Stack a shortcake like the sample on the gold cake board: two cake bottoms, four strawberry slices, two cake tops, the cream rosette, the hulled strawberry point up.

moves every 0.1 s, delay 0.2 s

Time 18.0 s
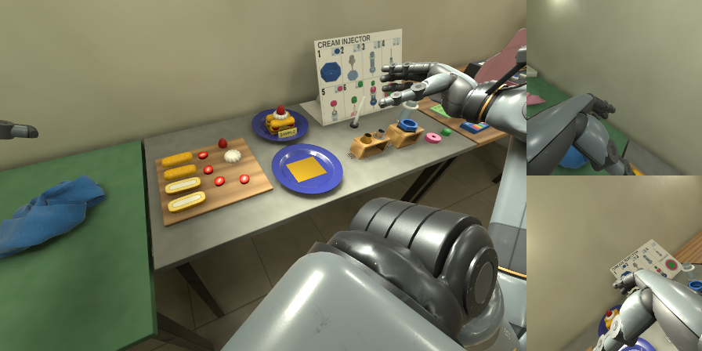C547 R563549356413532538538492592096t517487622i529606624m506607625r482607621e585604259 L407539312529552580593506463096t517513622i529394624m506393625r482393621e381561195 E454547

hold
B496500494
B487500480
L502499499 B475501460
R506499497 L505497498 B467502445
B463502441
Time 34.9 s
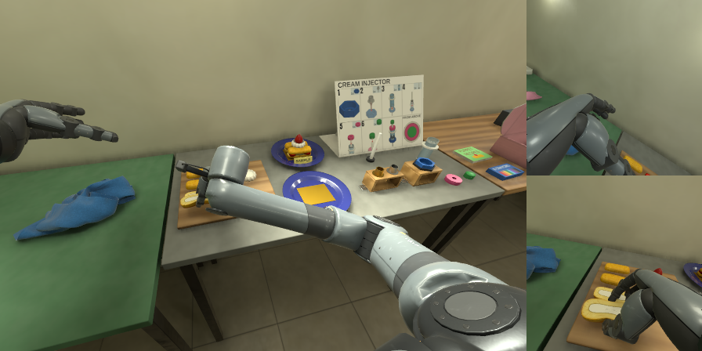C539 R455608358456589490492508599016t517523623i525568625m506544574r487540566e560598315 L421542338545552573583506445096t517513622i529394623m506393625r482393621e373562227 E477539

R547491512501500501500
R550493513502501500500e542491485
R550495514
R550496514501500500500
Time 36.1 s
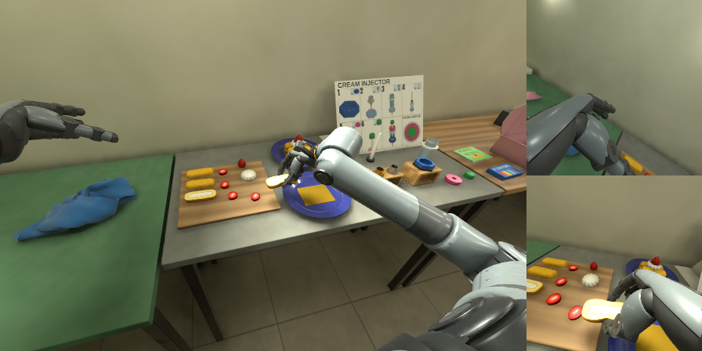C539 R521606375454589493494505600016t516524624i525568625m506544574r487540566e603588289 L421542338545552573583506445096t517513622i529394623m506393625r482393621e372562227 E477539

R546513514499501499500
R538512511
R527510508499500499500
R514507504499500499500
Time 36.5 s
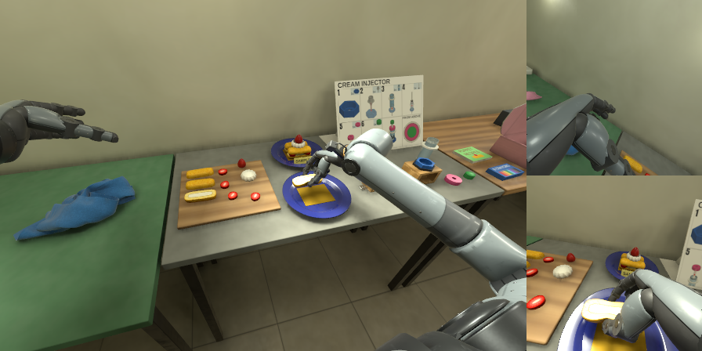C539 R540611381455589492495507600016t516524624i525568625m506544574r487540566e607587283 L421542338545552573583506445096t517513622i529394623m506393625r482393621e372562227 E477539

hold
hold
hold
R500499500
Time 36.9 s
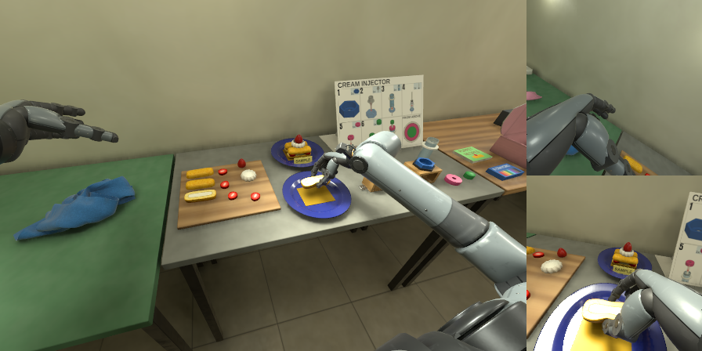C539 R544613382455589491495508600016t516524624i525568625m506544574r487540566e607587282 L421542338545552573583506445096t517513622i529394623m506393625r482393621e373562227 E477539

hold
R500499500
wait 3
R500510500
R500520500
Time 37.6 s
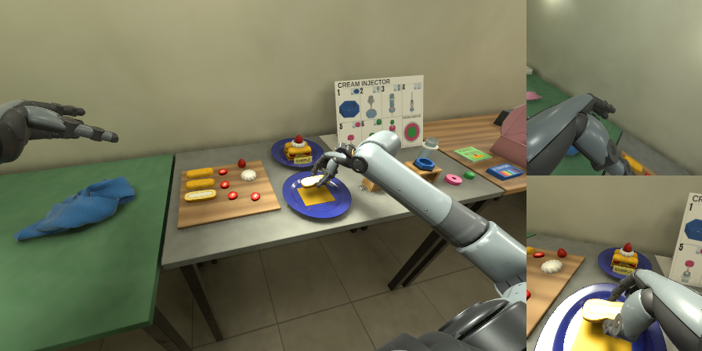C539 R544613382456589491495508600016t516524624i525568625m506544574r487540566e607587282 L421542338545552573583506445096t517513622i529394623m506393625r482393621e373562227 E477539

R500520499
R500515499
R500511500
R500508500
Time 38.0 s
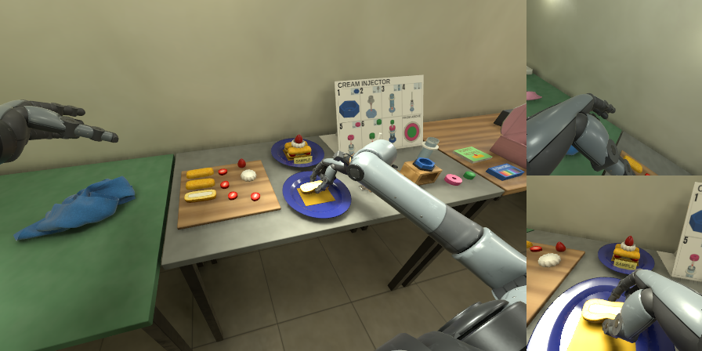C539 R544619381456589491495508600016t516524624i525568625m506544574r487540566e607589281 L421542338545552573583506445096t517513622i529394623m506393625r482393621e372562226 E477539

R500505500
hold
hold
hold
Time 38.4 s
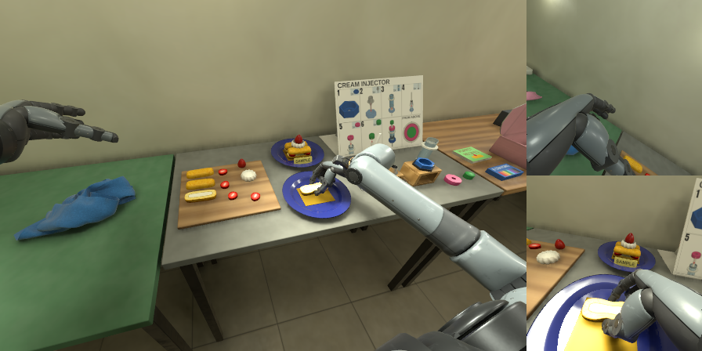C539 R544622382456589491495507600016t517524624i525568625m506544574r487540566e606590281 L421542338545552573583506445096t517513622i529394623m506393625r482393621e373562227 E477539

R499500499
R499497499
R500496500t500499500i500501500e503496500
Rt500496500i500504500m500500501
Rt500494500i500506500r500500501
Ri500505500
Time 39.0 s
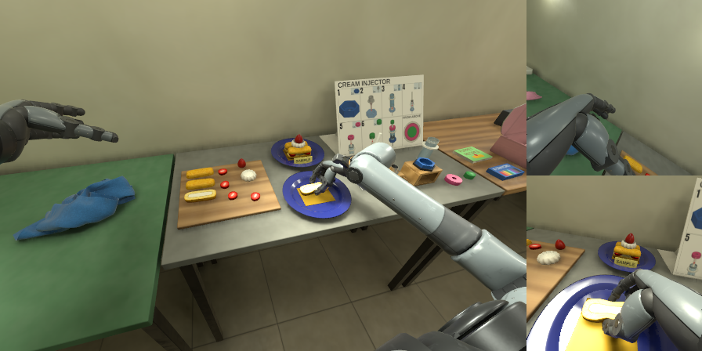C539 R544620381456589491495508600016t516524624i525568625m506544574r487540566e607589281 L421542338545552573583506445096t517513622i529394623m506393625r482393621e373562226 E477539

hold
hold
hold
hold
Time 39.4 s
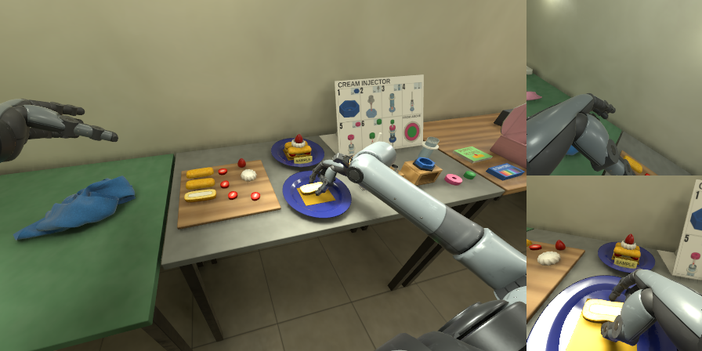C539 R544620382456589491495508600025t516518624i526575625m506544575r487540567e607589281 L421542338545552573583506445096t517513622i529394623m506393625r482393621e373562227 E477539

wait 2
R500489500
R497478499t500498500i500502500
R487470498t500497500
R475467497i500502500
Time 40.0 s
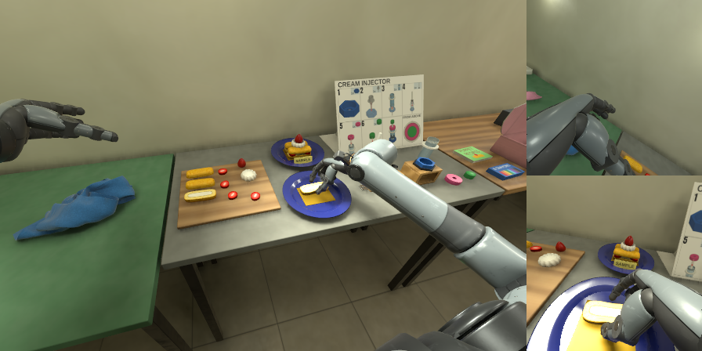C539 R544617381456589491495507600025t516518624i526575625m506544575r487540567e607588281 L421542338545552573583506445096t517513622i529394623m506393625r482393621e372562227 E477539

R464472497501501501500
R457480496
R453486495
R452489495501501501500
